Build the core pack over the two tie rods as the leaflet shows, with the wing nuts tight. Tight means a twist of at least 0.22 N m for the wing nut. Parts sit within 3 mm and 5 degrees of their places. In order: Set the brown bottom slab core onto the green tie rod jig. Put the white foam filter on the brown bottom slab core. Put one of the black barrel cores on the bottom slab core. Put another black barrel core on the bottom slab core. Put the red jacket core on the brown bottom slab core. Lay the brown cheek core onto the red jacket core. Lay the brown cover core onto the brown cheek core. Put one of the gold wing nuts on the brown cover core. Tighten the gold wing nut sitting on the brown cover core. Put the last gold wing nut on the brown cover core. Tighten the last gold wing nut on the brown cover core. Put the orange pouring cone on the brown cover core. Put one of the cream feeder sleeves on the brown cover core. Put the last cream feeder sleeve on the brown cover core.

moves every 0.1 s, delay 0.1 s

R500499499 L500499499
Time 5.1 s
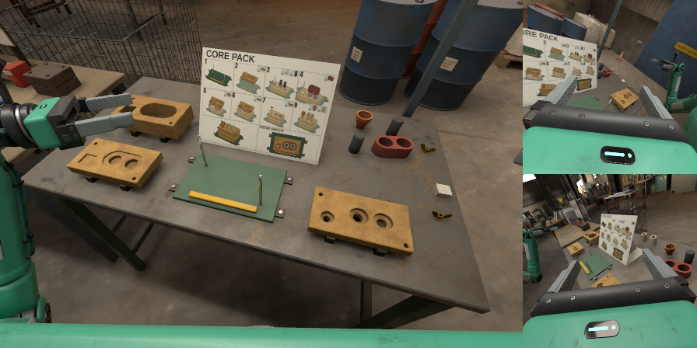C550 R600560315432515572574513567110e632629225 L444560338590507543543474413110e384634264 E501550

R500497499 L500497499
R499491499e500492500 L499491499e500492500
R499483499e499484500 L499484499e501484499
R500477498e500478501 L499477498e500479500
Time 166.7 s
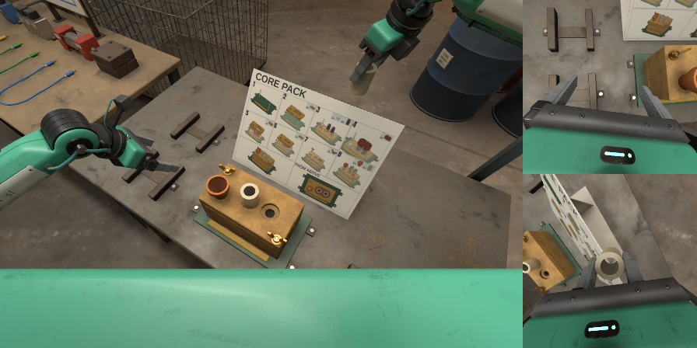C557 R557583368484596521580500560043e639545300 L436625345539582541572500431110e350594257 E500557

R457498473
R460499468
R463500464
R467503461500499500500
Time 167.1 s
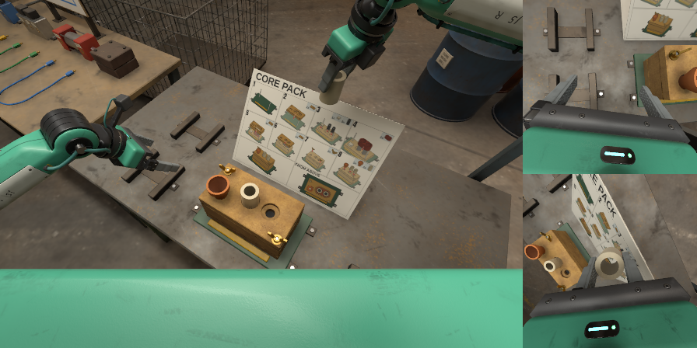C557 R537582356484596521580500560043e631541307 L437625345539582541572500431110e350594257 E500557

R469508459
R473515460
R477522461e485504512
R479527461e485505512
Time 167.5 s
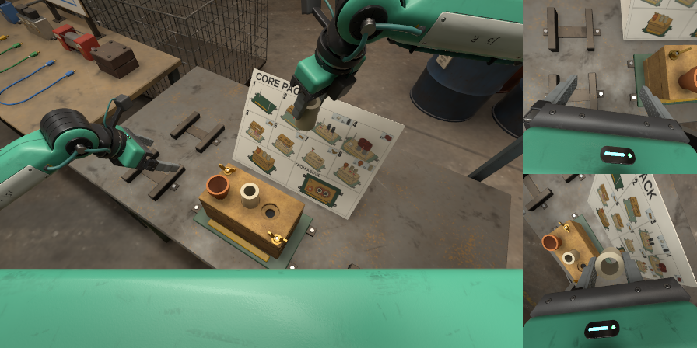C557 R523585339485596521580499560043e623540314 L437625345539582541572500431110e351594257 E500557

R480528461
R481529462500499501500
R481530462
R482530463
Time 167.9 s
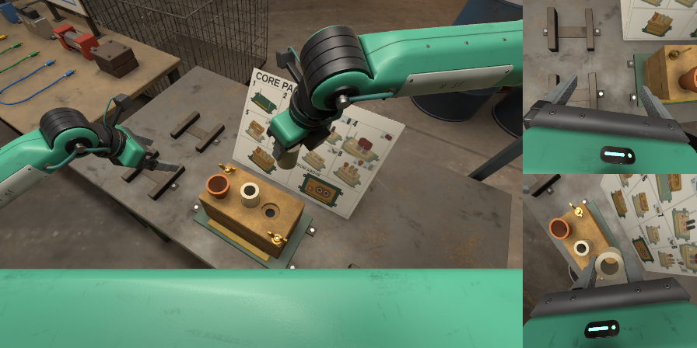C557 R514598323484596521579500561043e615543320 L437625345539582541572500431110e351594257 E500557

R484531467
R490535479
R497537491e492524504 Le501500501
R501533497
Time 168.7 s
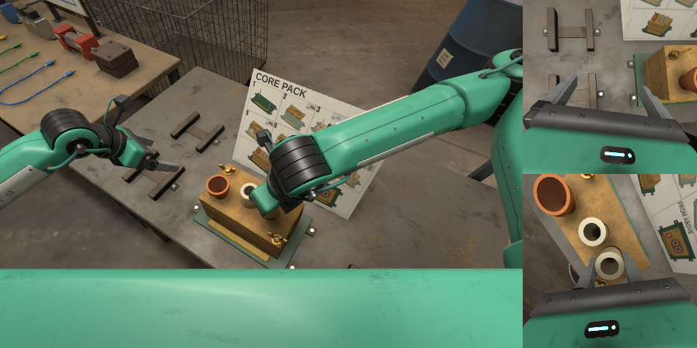C557 R506624309484596521579500561043e603560326 L437625345539582541572500431110e350594257 E500557

hold
hold
hold
R502499500
hold
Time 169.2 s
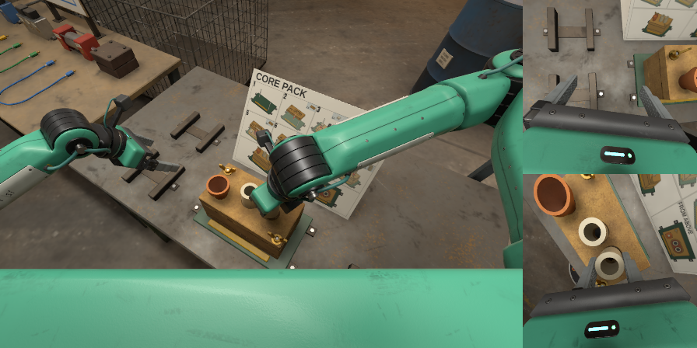C557 R506624309484596521579500561043e603560326 L437625345539582541572500431110e351594257 E500557

hold
hold
R501506499
R501512498
R502512498
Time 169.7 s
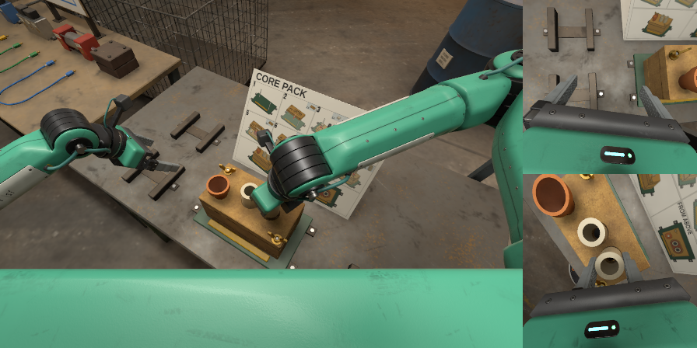C557 R507625309484596521579500561043e603561326 L437625345539582541572500431110e351594257 E500557

R502510499
R501506499
hold
hold
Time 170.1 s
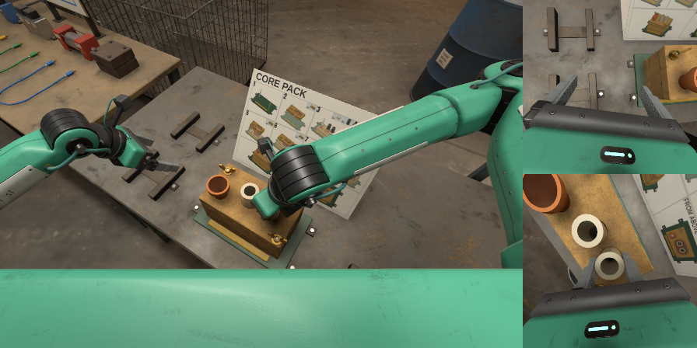C557 R507630309484596521579500561043e603564326 L437625345539582541572500431110e350594257 E500557

R501499499
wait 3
R501499499500500500519
hold
hold
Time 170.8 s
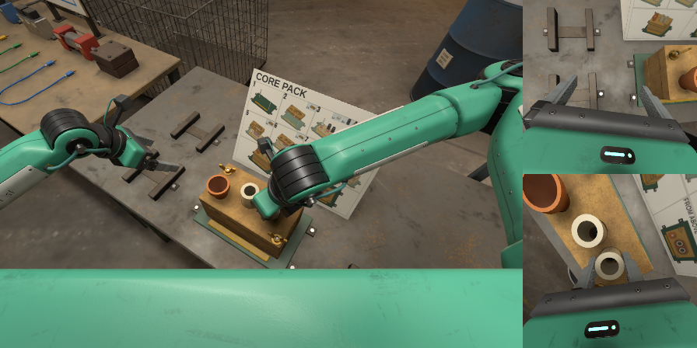C557 R507630309484596521579500561056e603564325 L437625345539582541572500431110e351594257 E500557

hold
hold
R501490499
R501478499
R502467501
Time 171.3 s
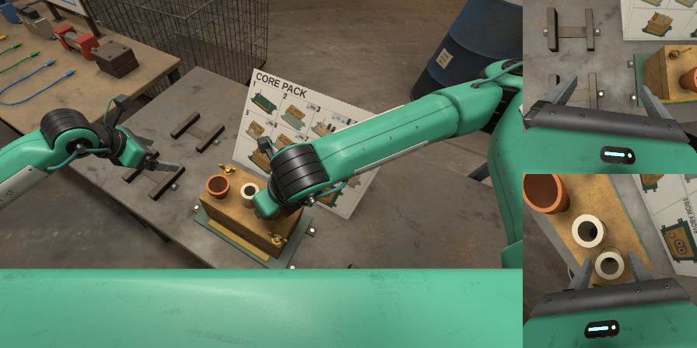C557 R507628309484596521579500561062e603563325 L437625345539582541572500431110e351594257 E500557

R505460505
R510458513e517469493 Le501502501
R515458520
R515465520
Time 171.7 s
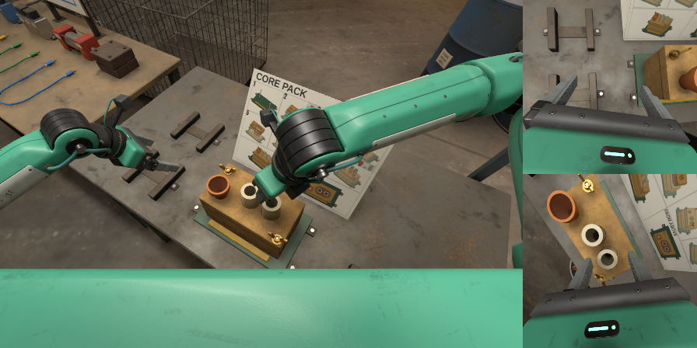C557 R509612312484596521579500561062e608552324 L437625345540582541572500431110e351594257 E500557

R511475515
R506486508
R502495502
hold
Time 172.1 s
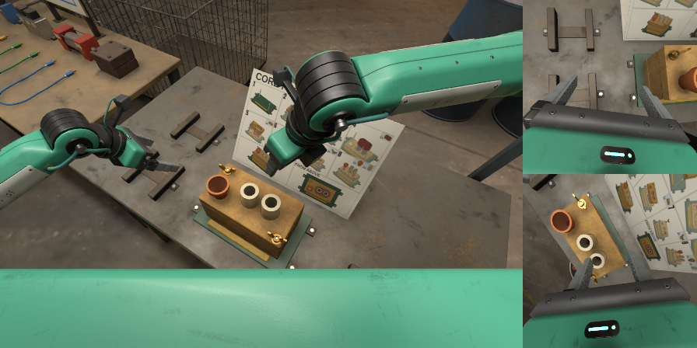C557 R513600320483596521579500561062e614545320 L436625345539582541572500431110e350594257 E500557

hold
R501499499
hold
hold
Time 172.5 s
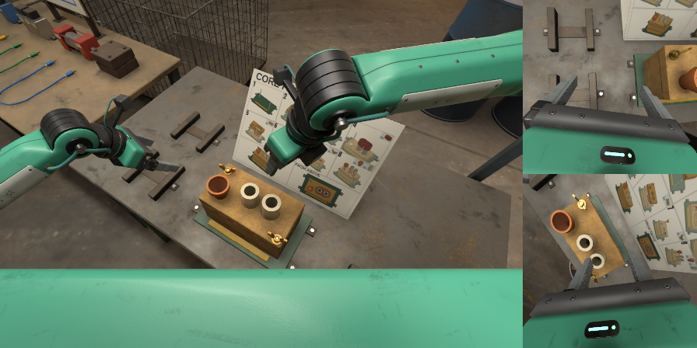C557 R513600320484596521579500561062e614545320 L437625345539582541572500431110e351594257 E500557

hold
hold
hold
hold
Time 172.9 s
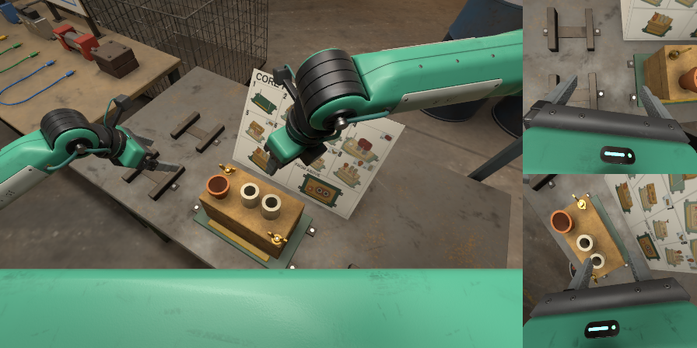C557 R513600320484596521579500561062e614545320 L437625345539582541572500431110e351594257 E500557

hold
hold
hold
hold
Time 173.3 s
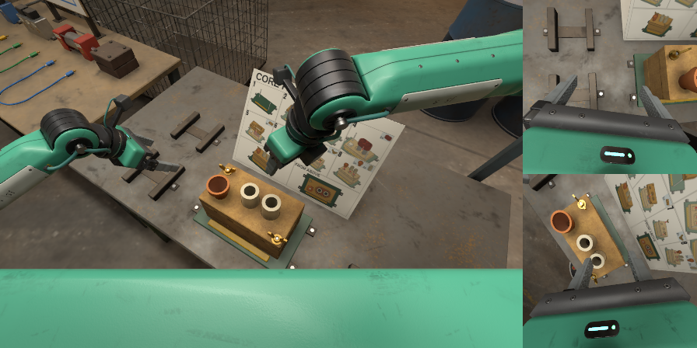C557 R513600320484596521579500561062e614545320 L437625345539582541572500431110e351594257 E500557

done
